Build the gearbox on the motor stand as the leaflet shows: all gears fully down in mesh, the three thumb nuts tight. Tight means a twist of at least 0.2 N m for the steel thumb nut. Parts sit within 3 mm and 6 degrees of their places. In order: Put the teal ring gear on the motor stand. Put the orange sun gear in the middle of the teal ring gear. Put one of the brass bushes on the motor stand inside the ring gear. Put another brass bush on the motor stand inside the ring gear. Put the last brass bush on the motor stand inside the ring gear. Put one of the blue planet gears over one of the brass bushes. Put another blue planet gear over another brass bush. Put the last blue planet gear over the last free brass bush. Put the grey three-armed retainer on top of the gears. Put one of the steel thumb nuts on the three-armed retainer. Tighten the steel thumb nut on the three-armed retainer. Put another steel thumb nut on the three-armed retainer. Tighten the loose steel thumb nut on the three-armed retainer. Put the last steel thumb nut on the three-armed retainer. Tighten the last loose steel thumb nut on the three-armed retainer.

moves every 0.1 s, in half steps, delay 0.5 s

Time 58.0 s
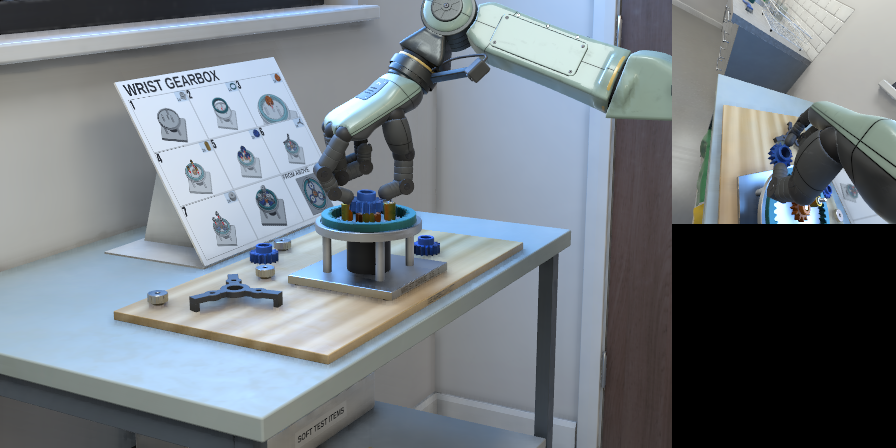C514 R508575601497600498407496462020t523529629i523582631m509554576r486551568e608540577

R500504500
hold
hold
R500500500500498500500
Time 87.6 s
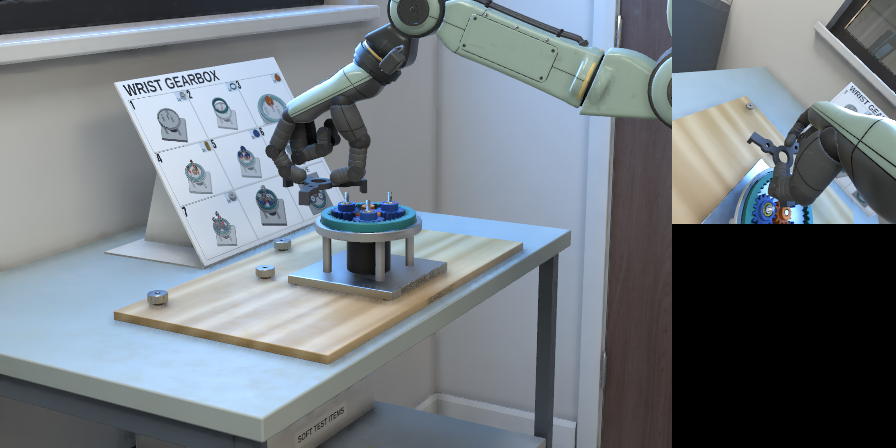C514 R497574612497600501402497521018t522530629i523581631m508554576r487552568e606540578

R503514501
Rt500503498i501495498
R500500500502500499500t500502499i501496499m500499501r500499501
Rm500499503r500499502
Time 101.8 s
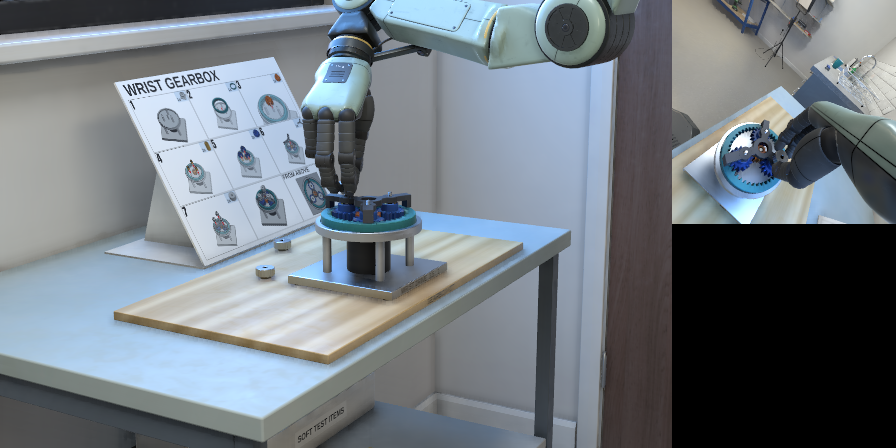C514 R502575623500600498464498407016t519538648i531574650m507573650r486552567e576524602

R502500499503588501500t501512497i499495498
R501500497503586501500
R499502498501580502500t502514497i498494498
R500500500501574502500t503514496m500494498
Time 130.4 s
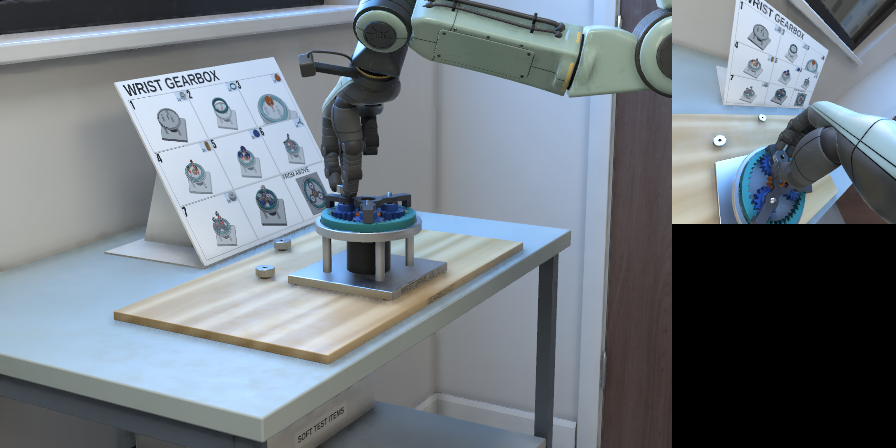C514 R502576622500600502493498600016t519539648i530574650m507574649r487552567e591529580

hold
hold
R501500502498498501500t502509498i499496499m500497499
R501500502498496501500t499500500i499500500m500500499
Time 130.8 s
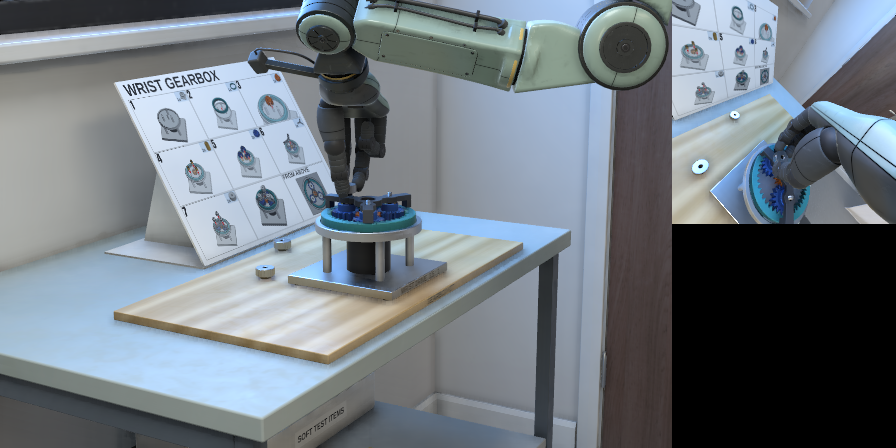C514 R502576622501600502534497594016t518538648i530573650m508574649r487552567e580527581

R503500501497488499500t500499500i500501500m500501500
R503500501499474498500i500501500
R502502499500448500500t500500499i500501500m500501500
R502502499498424501500t500500499i500501500m500502500
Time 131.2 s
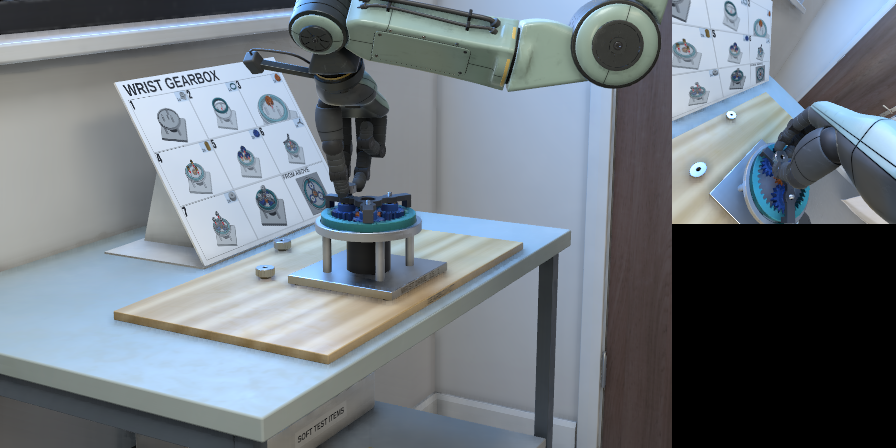C514 R502576622501600502535497594016t518538648i531573649m508574649r487552567e580527581

R504500501498418501500t500497500i500504500m500504500
R504500501500420500500t500497500m500504500
R502500499501426502500m500502500
R499500498499432503500r500498505
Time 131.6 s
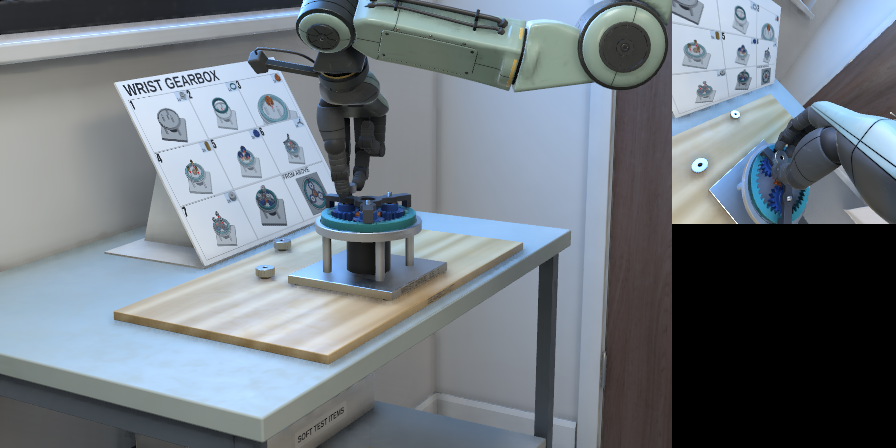C514 R501576622501600502520498598020t519536649i531575650m508575649r487552567e586529581

R502500499499438503500i500501500r500496508
R502500499499442503500i500501500r500497509
R502502499498444501500t501499500m500501500r500499507
R503502501500446500500r500500505
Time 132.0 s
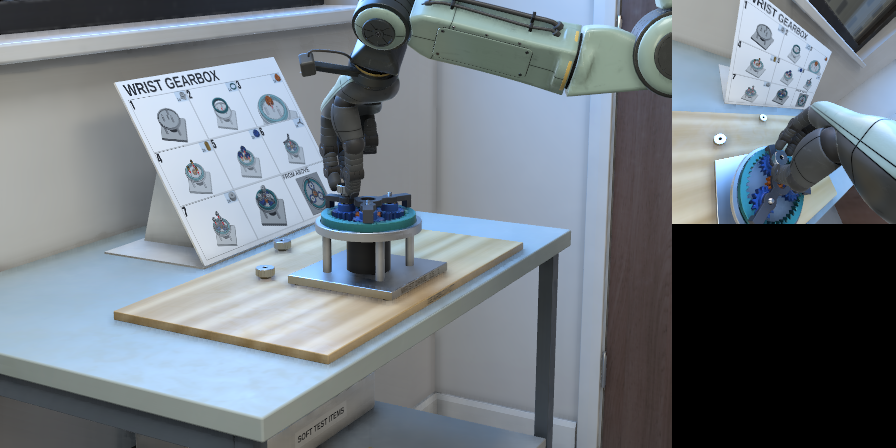C514 R502576622501600502461499592027t518533648i531578650m508580649r487552567e603530579

R501500502501448502500
R498498501499448503500
R498498501498446501500
R501500502498446501500
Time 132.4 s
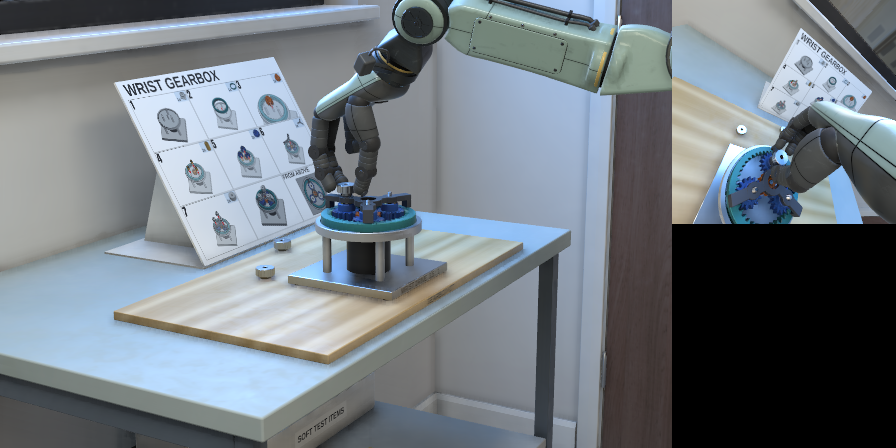C514 R502576622500600501424499565028t519533648i531579650m508580649r487548576e609530577

R501502502498444501500
R501500502500440500500
R501500502499436498500
R501500502497430499500
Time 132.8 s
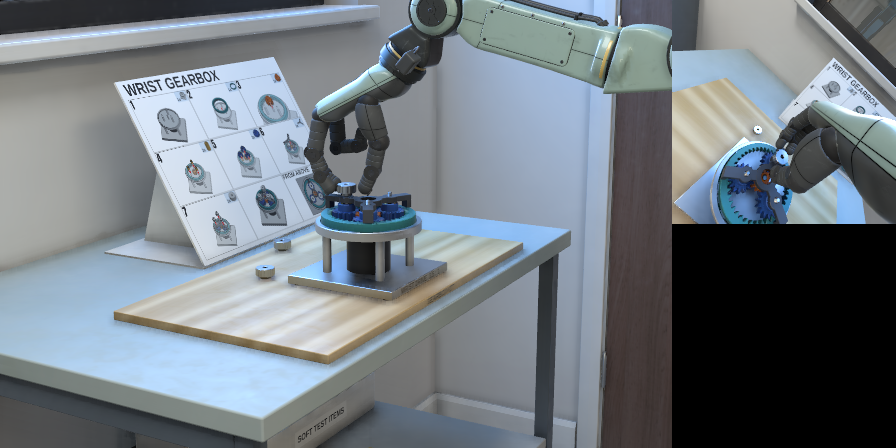C514 R502576622499600501404499529029t519532648i531580650m508581649r487549579e607530577

R499500503497424499500
R499500503499416498500
R499500503499410498500
R498500501497416497500
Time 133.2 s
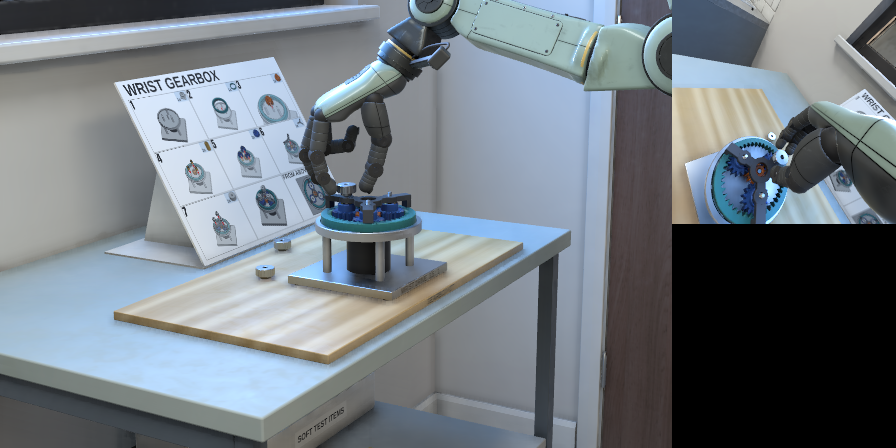C514 R502576623499600501401499485029t519532648i531580650m508581649r487549579e600530583

R499498498497430497500
R500498500499454498500
R500498500499480498500
hold
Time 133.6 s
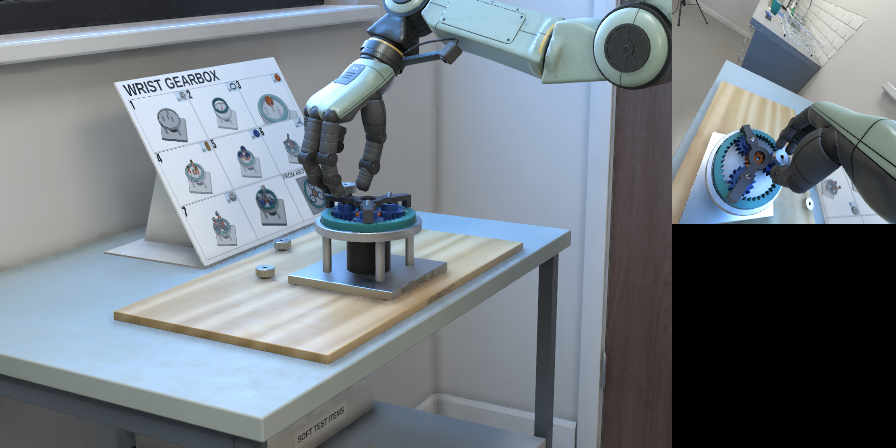C514 R502576623498600500427499432029t519532648i531580650m508581649r487549579e585527595

R502500499
hold
hold
Ri500499500m501499500
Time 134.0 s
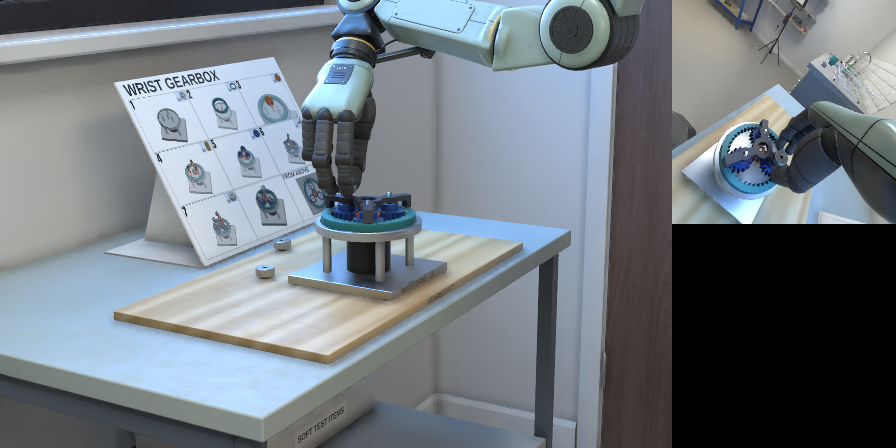C514 R502576623499600498464498407029t519532648i531580650m508581649r487549579e576524602

R497502499502502499500t500504500i500496500m501496500
hold
R500500500501502502500i500495500m500496500
R500498500501510502500t500503500i500495500m500496500
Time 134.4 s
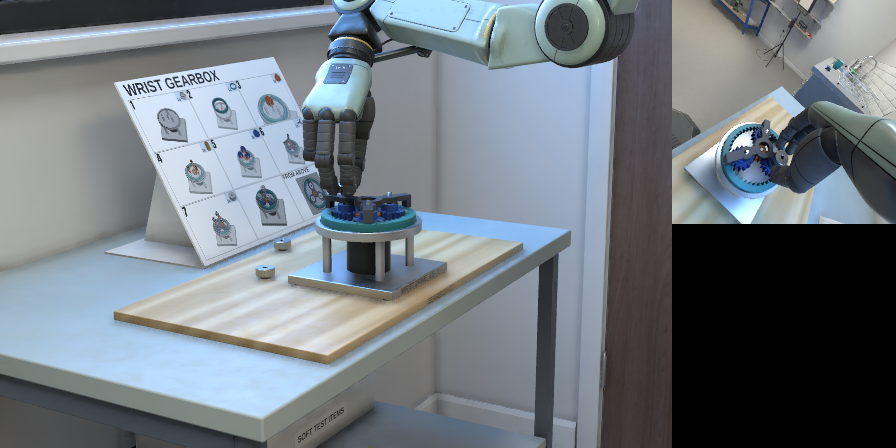C514 R502576623500600498464498407029t519532648i531580650m508581649r487549579e576523602

R500500500500526500500i500501500m500496500
R502500499500554500500t500499500i500499499m499500500
R502500499500580500500t501509498i499494498m499497498r500500499
R504500499501588502500t503519495i498488497m499493497r500500496
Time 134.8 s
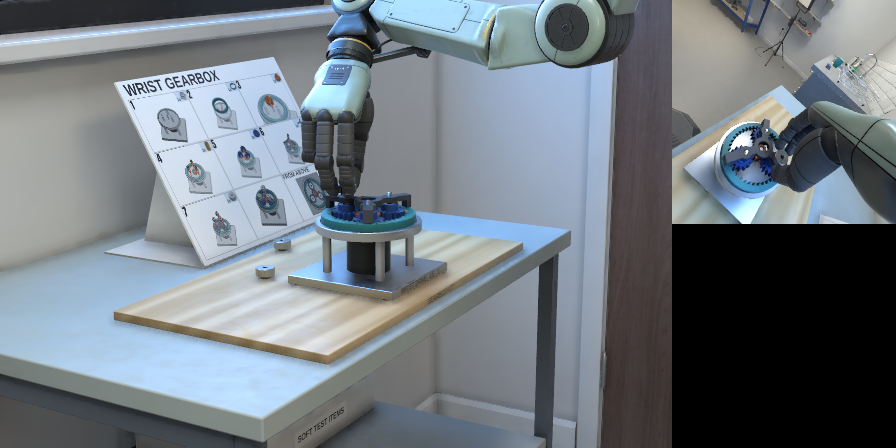C514 R502576623500600499463499407023t519535648i531576650m509577649r487549579e576524601

R502500499501586502500t503526491i498486496m500488495
R501500497501580502500t503524492r500500496
R499500498503574501500i498486496r500500497
R499500498503570501500t504522493i498487496m499489496r500500497
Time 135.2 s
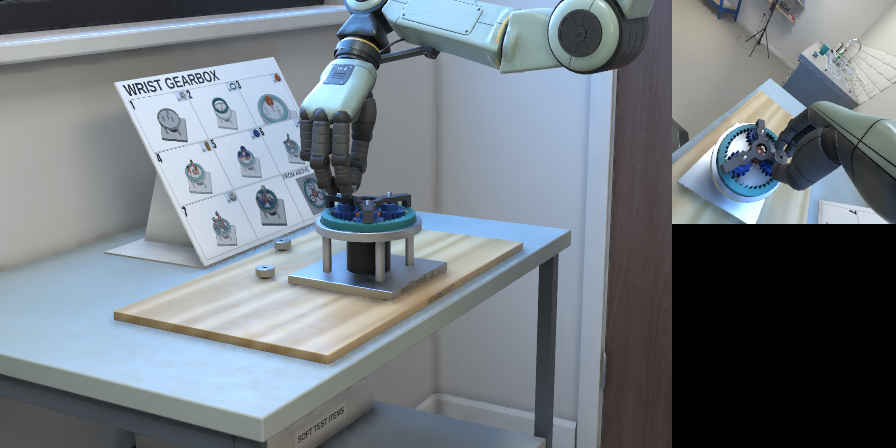C514 R502576623500600499437499422021t519535648i531575650m508575650r487549579e586527595

R499500498503564501500t504521493i497489496m499490496r500501497
R499500498503560501500t504518495i497491497m499492497r500501497
R499500498501556502500t504516495i498491497m500493497r500501497
R500500500501554502500t504515496i499492498m500494498r500501497
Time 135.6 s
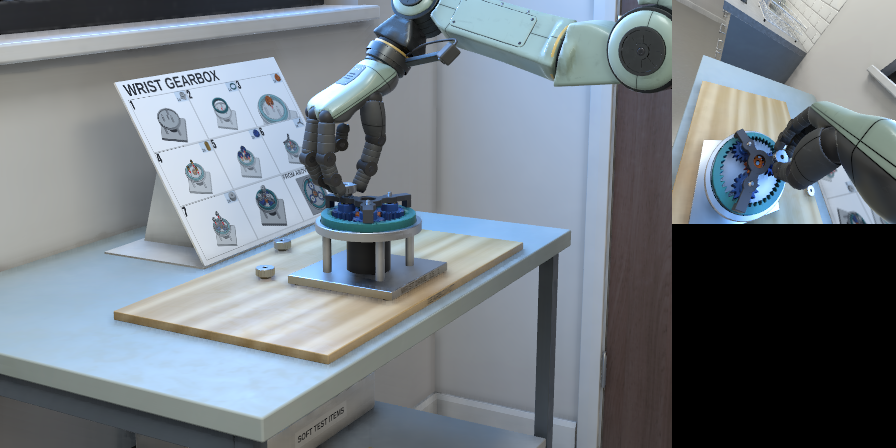C514 R502576623499600499403499474016t518538648i531573650m508573649r487549575e600530583

R499500498502552499500
R499500498502552499500t503514496r500501498
R499500498502554499500t503513496r500501499
R497500499502554499500t503512497m500494498
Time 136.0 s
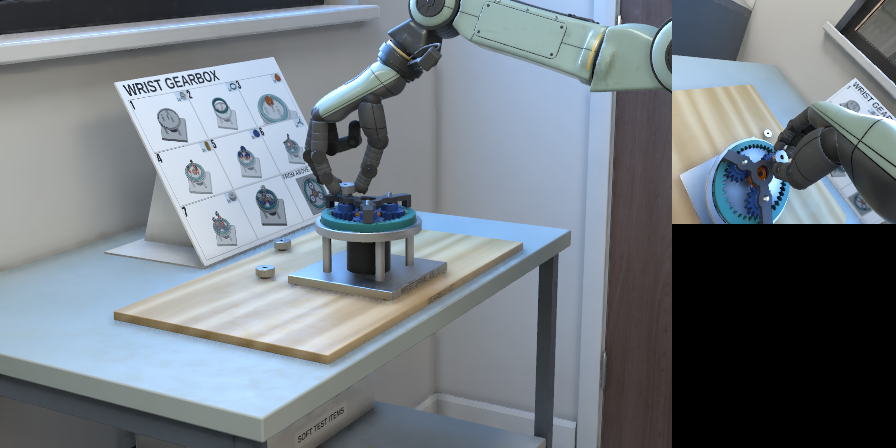C514 R502576622499600500402499522016t518538648i531573650m508573649r487550571e608530577

R497500499500556500500t503511497i498492497m500495498
R497500499500560500500
R497502499502564499500i498493498
R497500499502568499500t503513497
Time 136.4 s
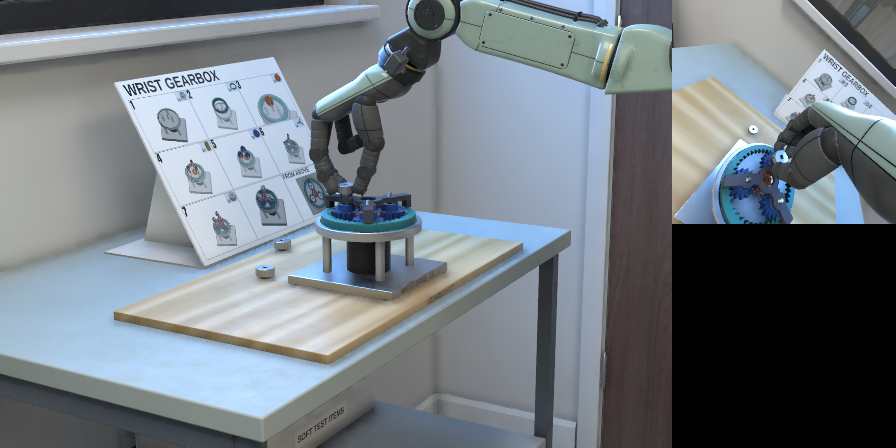C514 R502576622499600501419499559016t519538648i531573650m508573649r487551568e609530577

R497500499499576498500t503513496
R497502499499582498500i499492497m500495498
R496500499499578498500
R496500499499566498500
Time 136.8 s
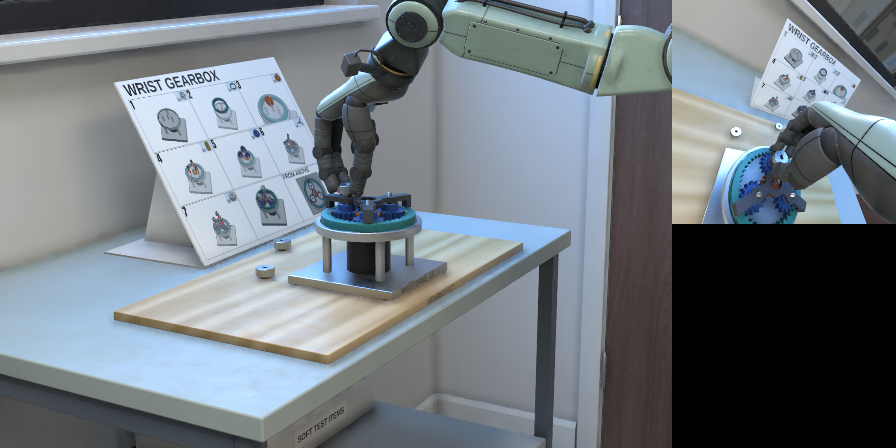C514 R502576622499600502452498588017t519537648i531572650m508573649r487551568e603530579

R498500501501544497500t504515496m499494497
R498500501501520497500t504516495i498492497m499493497
Rt504517495i498491497
hold
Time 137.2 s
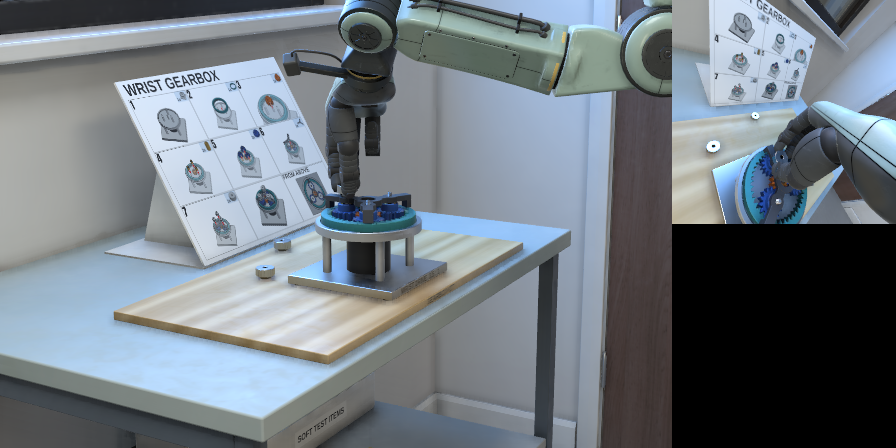C514 R502576622499600502508498600016t519537648i531573650m508573649r487551568e587529581

Rt505518495i498490497m500493497
R498500501t502509498i499495499m500496499
Rt499500500i500500499m500499500
R498500501498492501500t500499500i500501500m500501500
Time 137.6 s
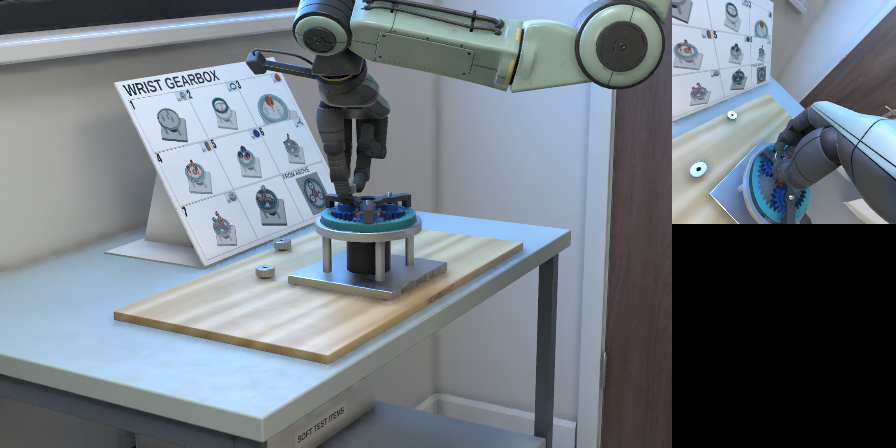C514 R502576622500600503534497594016t518537648i531572650m507573649r487551568e580527581

R498500501498482501500
R500500500500462500500t501499500i500501500m500501500
R502500499500436500500i500501500m500501500
R502500499500420500500t500497500i500503500m500504500
R502500499500420500500t500497499i500503500m500504499
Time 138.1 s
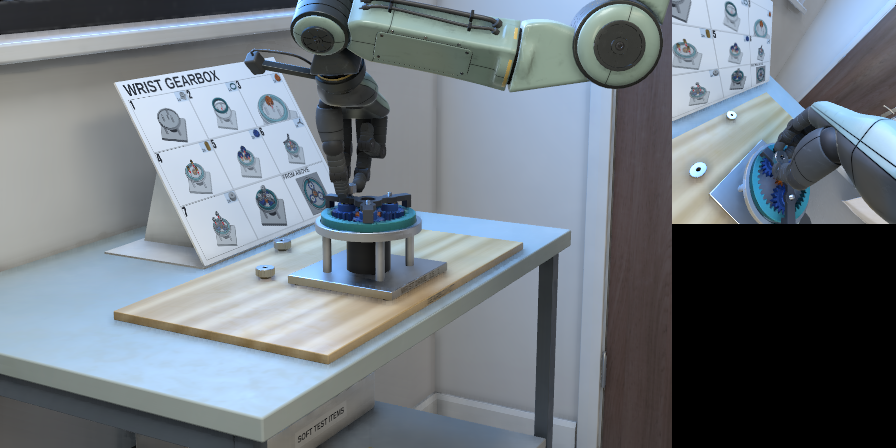C514 R502576622501600503533497594018t518536648i531573650m507574650r487551568e581527581

R502500499500424500500
R503500501501432502500t500499500i500503500m500501500r500498505
R503500501501436502500t501500501m501501501r500497508
R502500499501440502500i500502500r500497508
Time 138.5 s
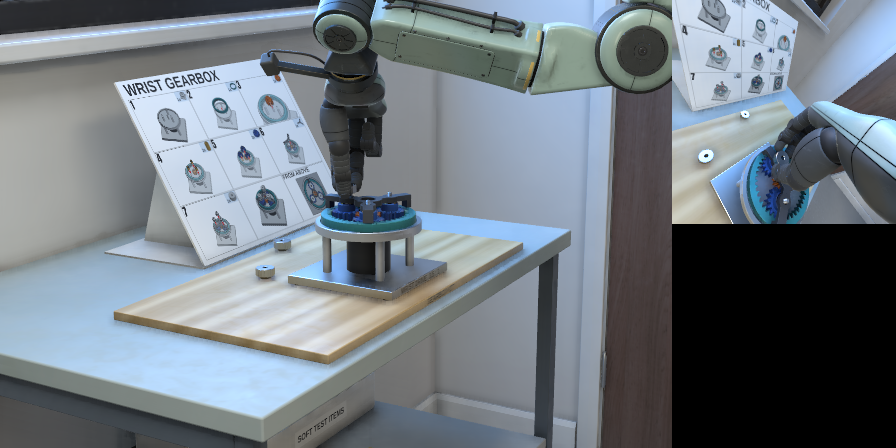C514 R502576622501600502497498600021t519535648i531575650m507576650r487551568e594530580

R502500499499444503500r500499507
R503502501498446501500
R501502502498448501500
R499500503500448500500
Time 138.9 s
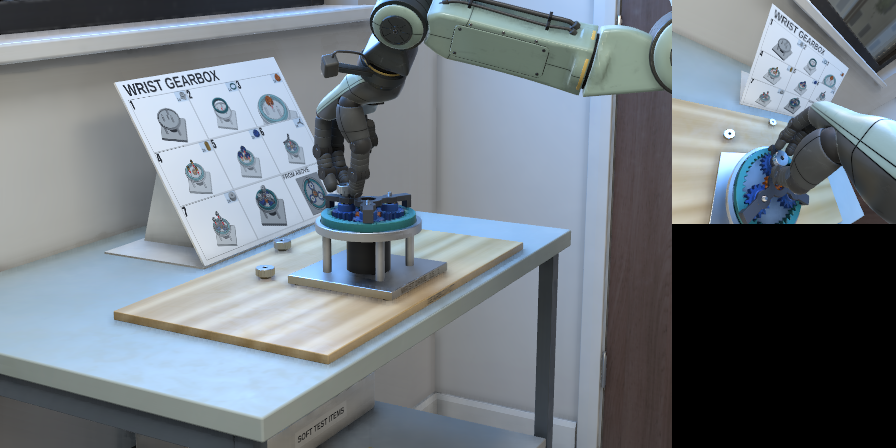C514 R502576622500600502445499583028t518532648i531578650m507579649r487550570e606530578

R501498502501448502500r500500501
R500500500498446501500
R501500502498444501500
R501500502500442500500
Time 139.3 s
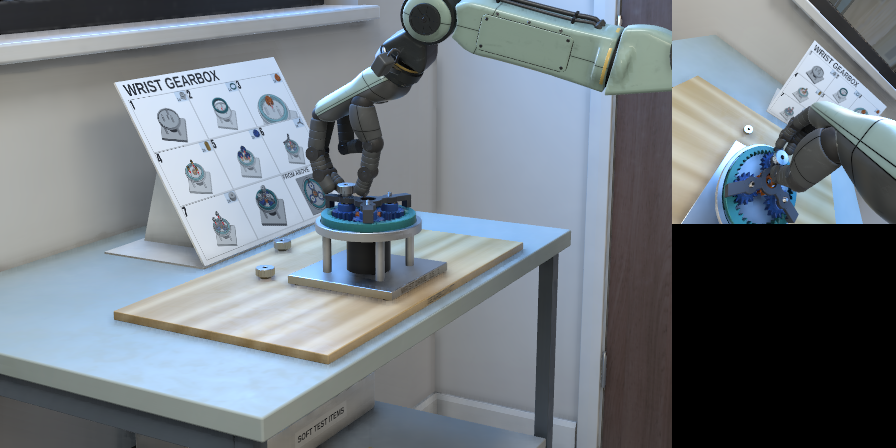C514 R502576622500600501415499552028t519532649i531580650m508580650r487548579e609530577

R501500502499438498500
R501502502499432498500
R501502502499426498500
R501500502499420498500
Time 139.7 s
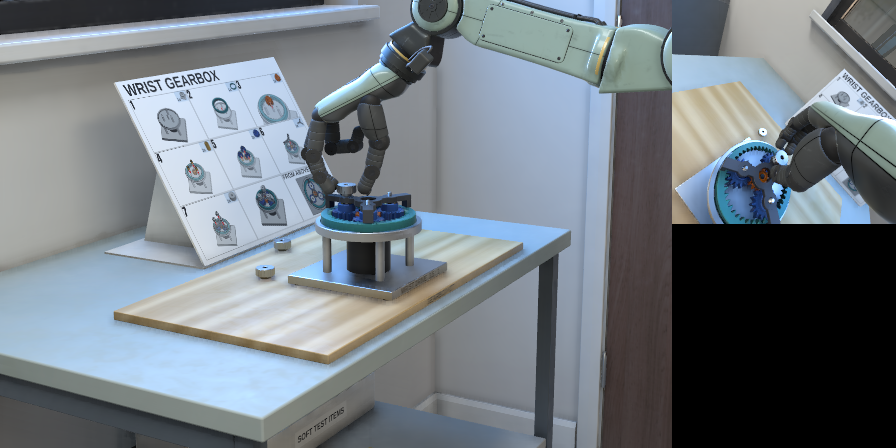C514 R502576622499600501401498514028t519532649i531580650m508580650r487548580e605530579

R499500503499414496500
R499500503499412496500
R498500501497424497500
R499498498497440497500
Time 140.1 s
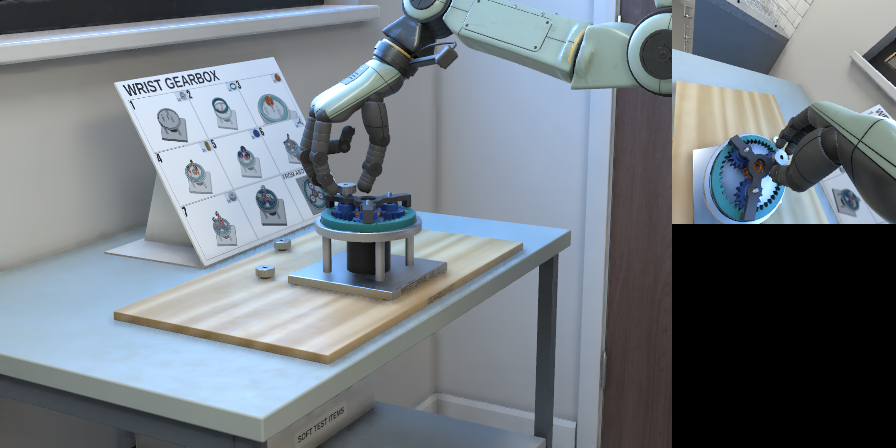C514 R502576623498600501406498465028t519532649i531580650m508580650r487548580e595530587

R502498499499466498500
hold
hold
hold
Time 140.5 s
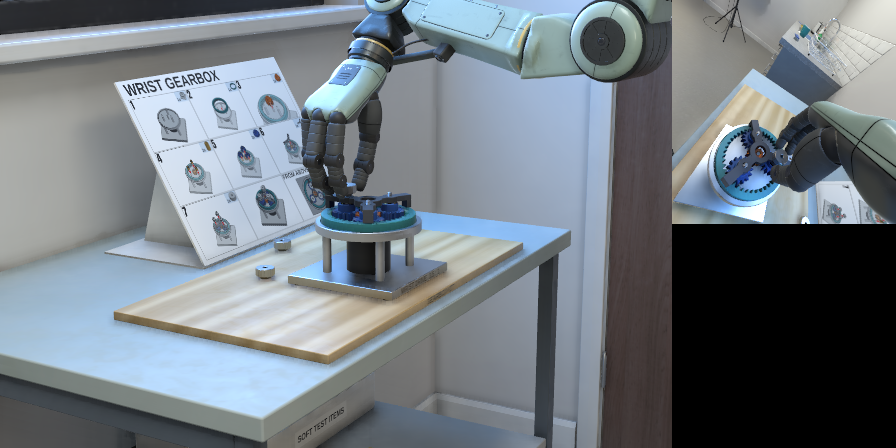C514 R502576623498600500445499416028t519532649i531580650m508580650r487548580e580525599

Rt500501500i500499500m500499500
R498502501499502498500t500505500i500496500m500495500
hold
R499500498500502500500t500504500i500495500m500495500
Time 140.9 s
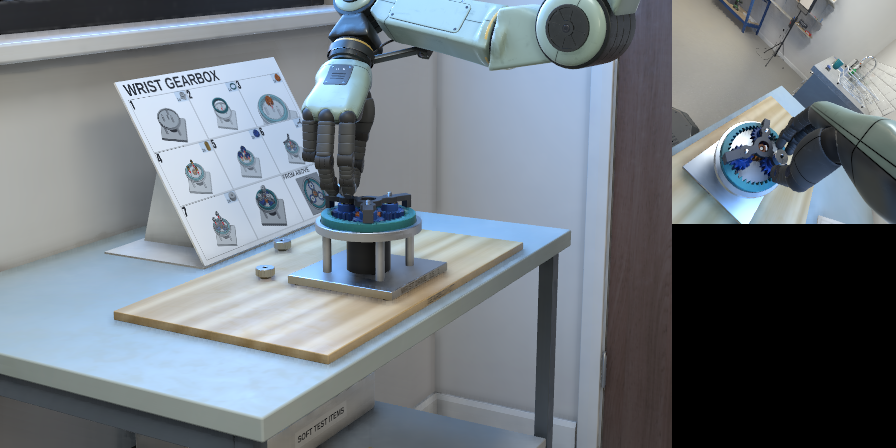C514 R502576623499600499464498407028t519532649i531580650m508580650r487548580e576524601

R501498497500510500500t500504500i500495500m500496500
R502500499500526500500t500505499i499498499m500498499
R502500499500554500500t502516495i499495498m499494497r500500497
R502500499502580499500t503522493i498492497m499491496r500500496
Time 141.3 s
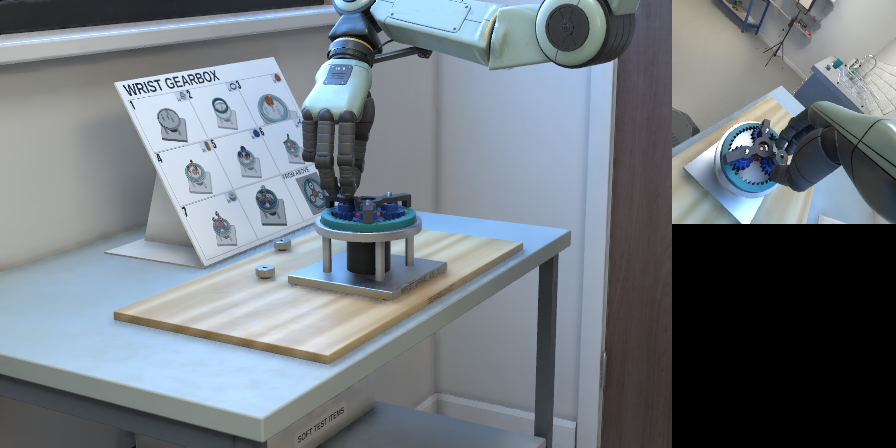C514 R502576623500600498463498407023t519535649i531578650m508577650r487548580e576523602

R502500499502588499500t503520493
R501498497501586502500t503520493i498490497m500490496r500500496
R499500496501580502500
R499500496503574501500r500500497
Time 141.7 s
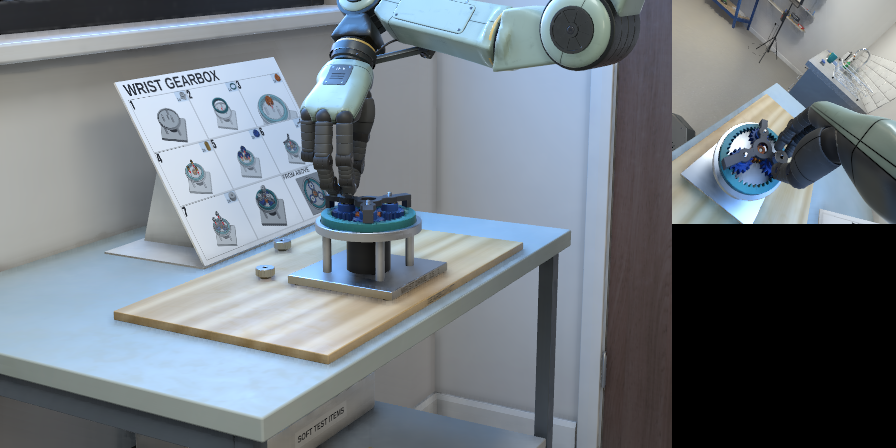C514 R502576623500600498450499414019t519537649i531575650m508575650r487548580e581526598

R499498498503570501500r500501497
R499498498503564501500
R499498498503558501500t503520494m500491497r500501497
R499498498503556501500
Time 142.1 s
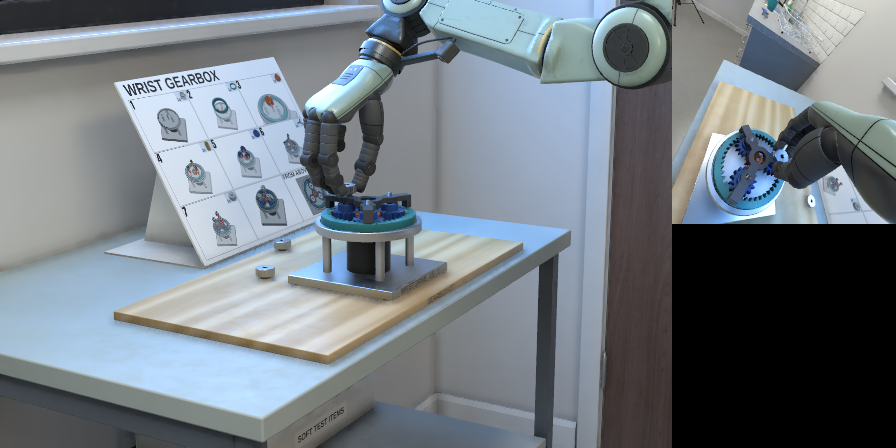C514 R502576623500600499408499461016t519539648i531574649m508574649r487548574e596530586

R499500498503554501500t503519494m499492497r500501497
R497500499503552501500i499492497
R497500499500552500500t503518495i499492498r500502499
R497500499500554500500t503517495m500493497r500502499
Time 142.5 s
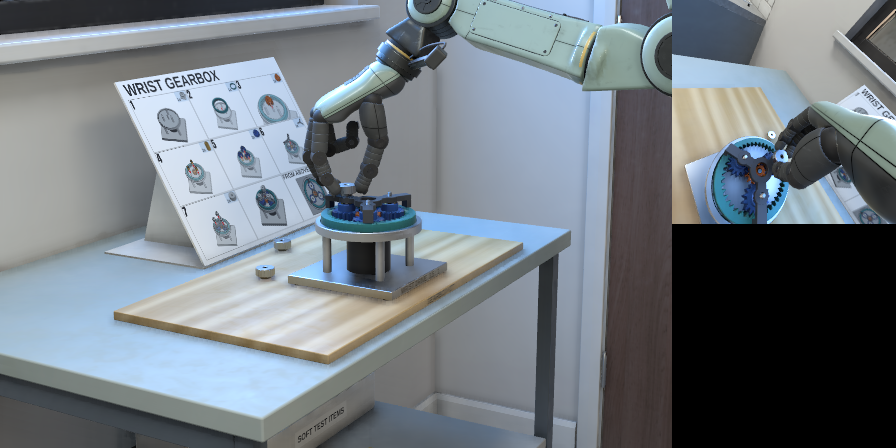C514 R502576623500600500401500511016t519539648i531574649m508573649r487549571e606530578

R497500499502556499500
R497500499502556499500t503516495i498493498
R496500499502558499500t503515496m500494498
R496500499502564499500
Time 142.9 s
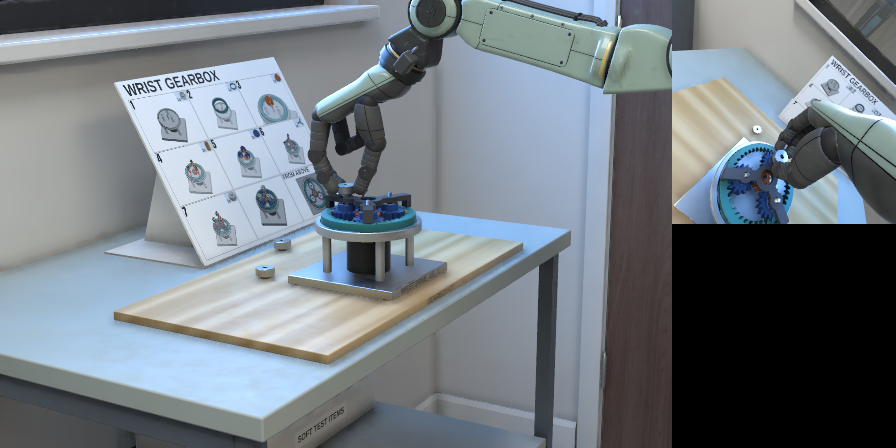C514 R502576622499600501413499550016t519539648i531574649m507573649r487550568e609530577

R496500499502570499500i499493498
R496500499499574498500t503515496
R496500501499580498500
R496500501501578497500t503514496i499494498m500495498
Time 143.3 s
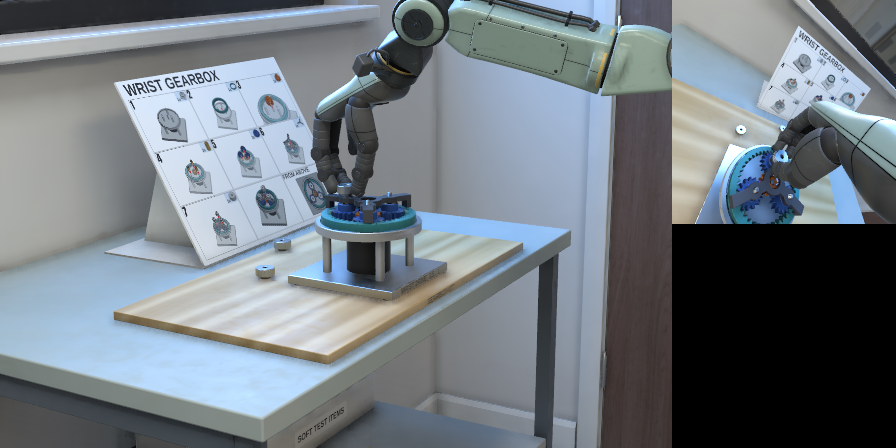C514 R502576622499600501441499581016t519539648i531574650m507573649r487552567e605530579

R496500501501566497500t503514496
R496500501499546498500t503513496
R496498501499522498500
hold
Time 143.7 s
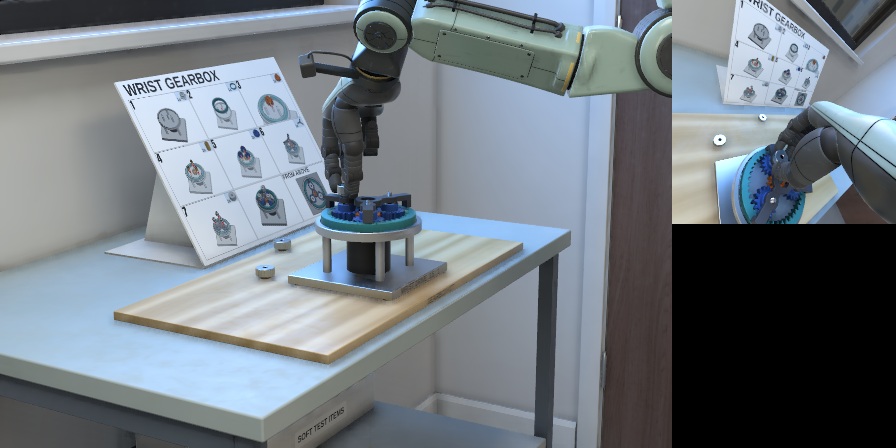C514 R502576622500600501492499600016t519538648i531574650m507573650r487552567e591529580

Rt504515496m500494497
hold
Rt502508498i499496499m500496499
R499500503500498500500t500501500i500499500m500499500
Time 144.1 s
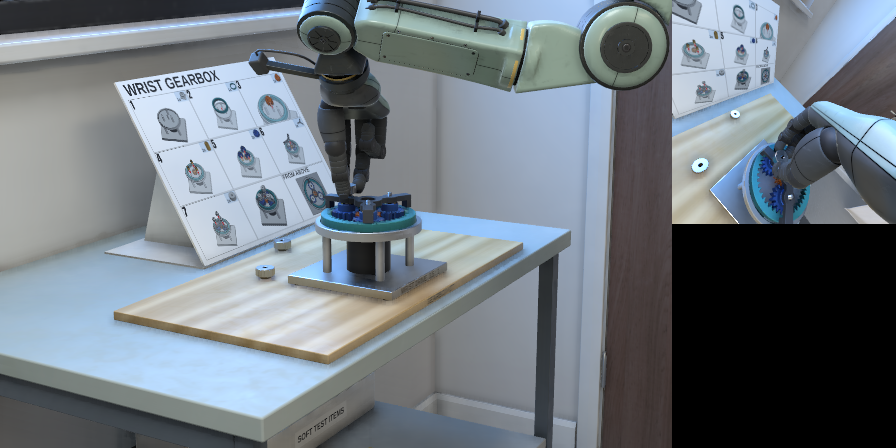C514 R502576622501600502534498594016t518538648i531574650m507574650r487552567e580527581

R499500503500492500500t500499500i500501500m500501500
R498500501500484500500
R498500501500466500500t500500499i500501500m500501500
R500500500500438500500t500499500i500502500m500501500
R502500499500420500500t500496500i500504500m500504500
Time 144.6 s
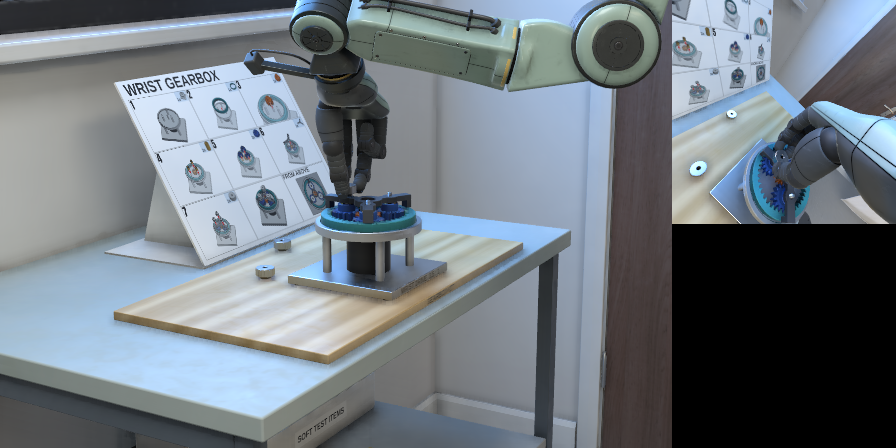C514 R502576622501600502534498594018t518537648i531574650m507574650r487552567e580527582

R504500501500418500500t500496500m500505500
R504500501498424501500
R502500499499430503500t501499500r500498505
R500500500501436502500i500501500m501500500r500498506
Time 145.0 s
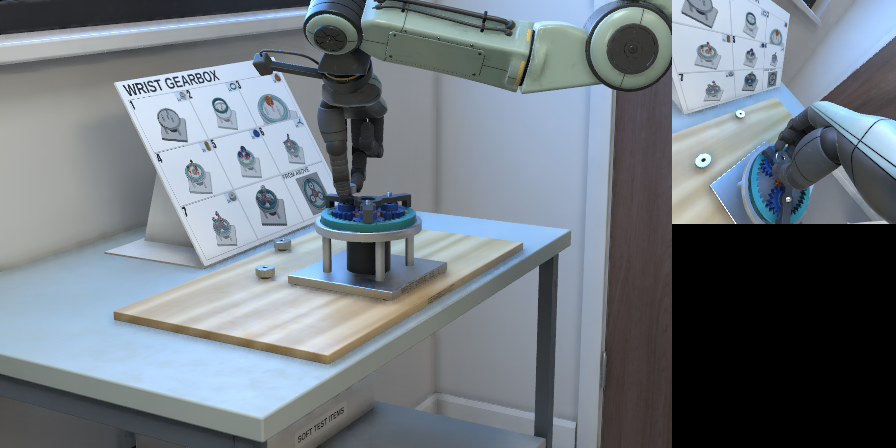C514 R501576622501600502507498600021t518536648i531576650m507576650r487552567e588529581

R500500500501440502500r500499506
R503500501499442503500t501500500r500499506
R503500501498446501500r500499506
R503502501500448500500r500498505
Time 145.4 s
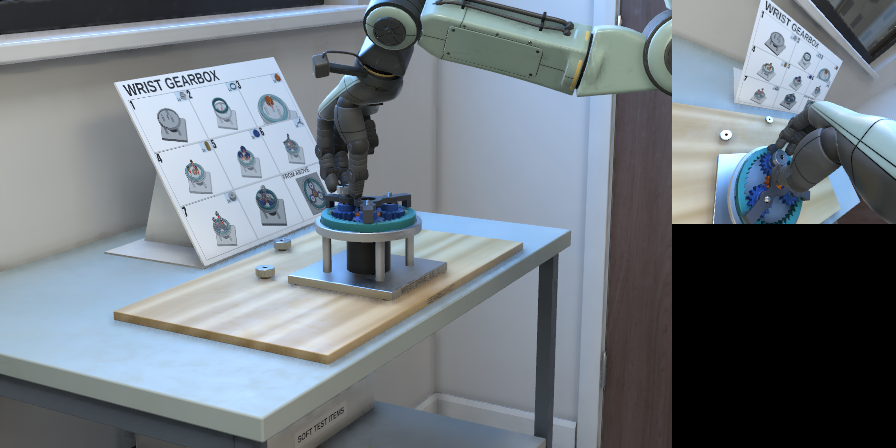C514 R502576622501600501451499587029t518532648i531579650m507580650r487551568e604530579

R499500503501448502500r500499503
R500500500498448501500
R500500500498446501500
R501500502498444501500
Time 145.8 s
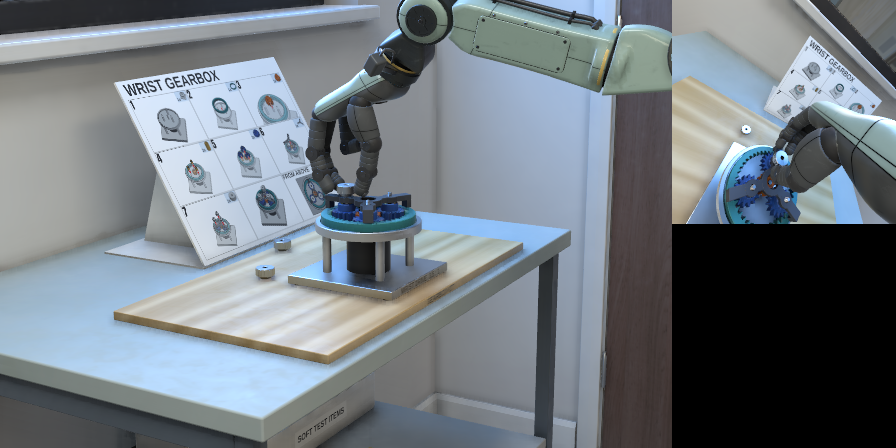C514 R502576622500600501418499557029t519532648i531580650m508580650r487549577e609530577

R501500502498442501500
R501500502500438500500
R501502502499434498500
R499500503499428498500
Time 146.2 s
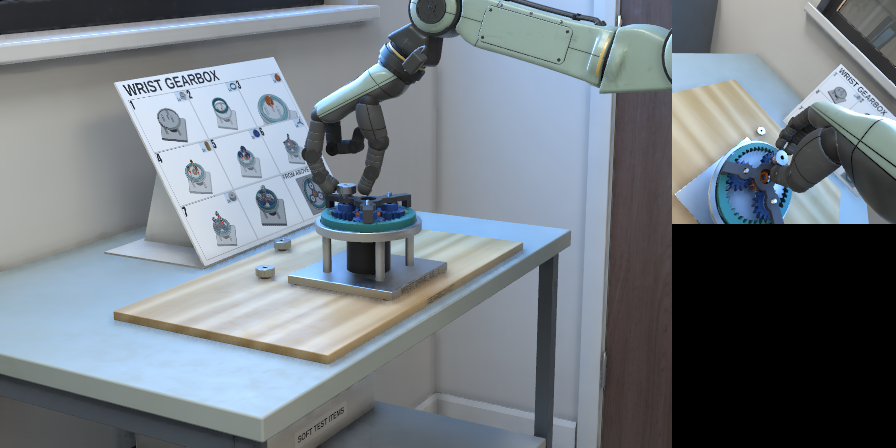C514 R502576622499600501402499520029t519532648i531580650m508580650r487548580e607530578

R499500503497422499500
R499500503497414497500
R501500502499410496500
R498500501499420498500
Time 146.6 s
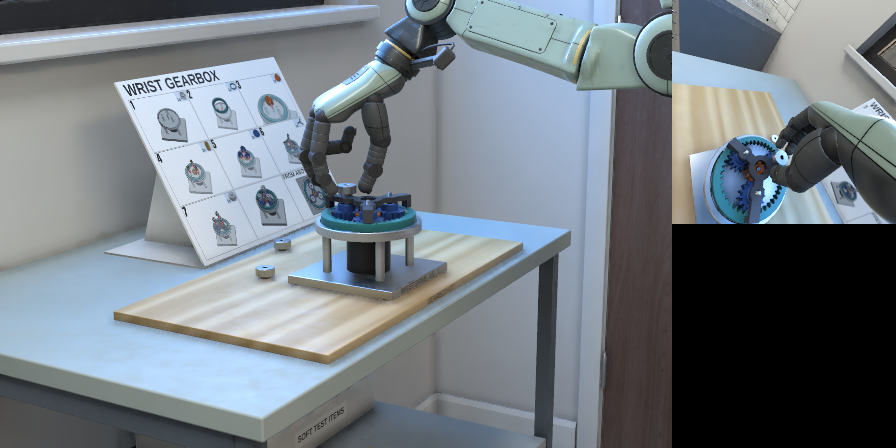C514 R502576623499600500404499474029t519532648i531580650m508580650r487548580e599530584

R500500500499438498500
R500498500499466496500
R502498499499488496500
hold
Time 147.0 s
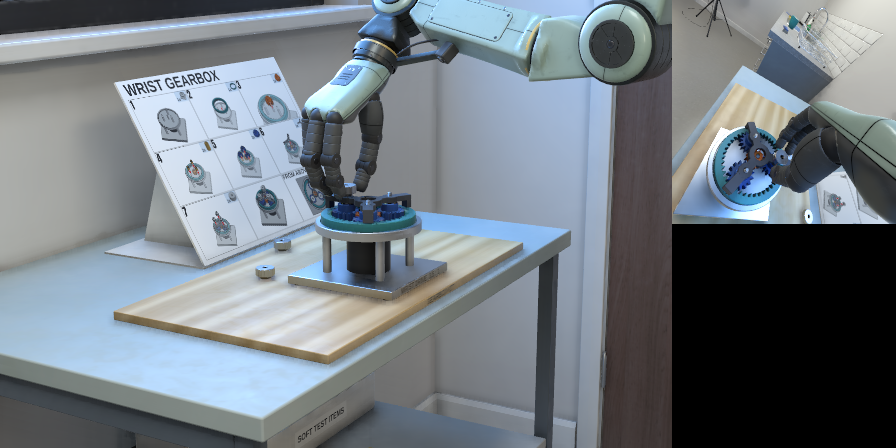C514 R502576623499600499438499421029t519532648i531580650m508580650r487548580e584527596

hold
R500500500500502500500t500501500i500499500m500498500
Rt500504500i500496500m500495500
Rm500495500
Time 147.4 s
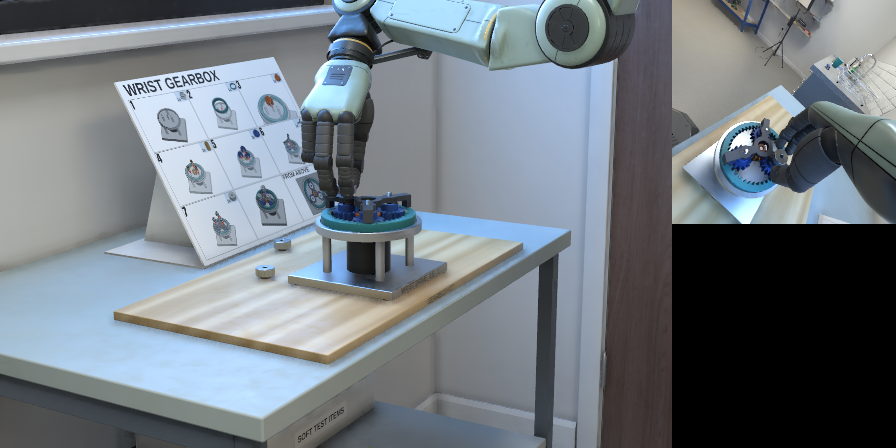C514 R502576623500600499464499407029t519532648i531580650m508580650r487548580e576523602

R500500500500502500500t500504500i500496500m500495500
R500500500500512500500t500503500i500496500m500499499
R500500500501526502500t500503500i500496500
R500500500501554502500t501504499i499498500m500496499
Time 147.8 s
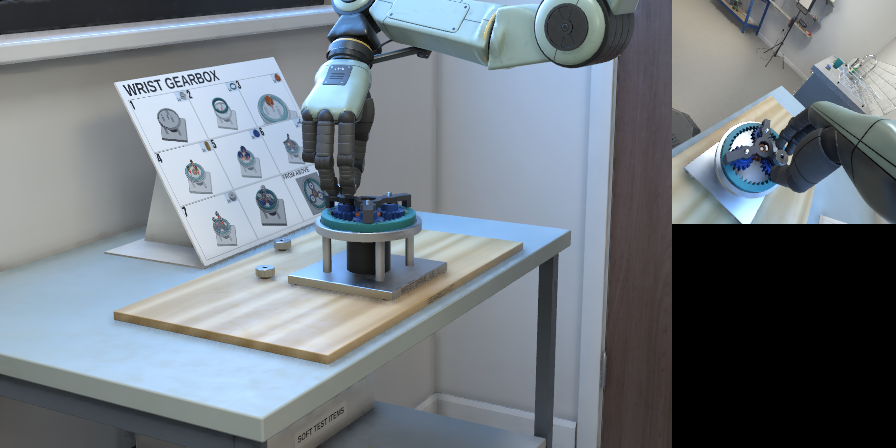C514 R502576623500600498464499407026t519533648i531579650m508578650r487548580e576523602

R502500499500580500500t502514496i498494498m499492498r500500497
R504500499500588500500t503520494i498491497m499490497r500500496
R501500497501586502500t503520493i498490496m499490496
R501500497501582502500t503521493i498489496m500489495r500500496
